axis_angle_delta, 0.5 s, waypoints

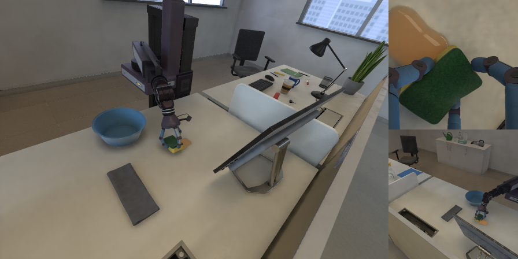R 260 652 31, 6 47 -88, 92 32 24, 57, tips 0 -36 147, 30 17 146, -32 21 147. Camera 688 1125 653, -59 -51 -63, -73 67 14

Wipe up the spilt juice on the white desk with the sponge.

position: -6.7 1.0 -0.2; rotation: -0.96 0.28 -0.04 0.6; gripper: 4.2; thumb: 0.0 0.3 0.0; index: -0.1 -0.1 0.0; middle: 0.2 -0.4 -0.1
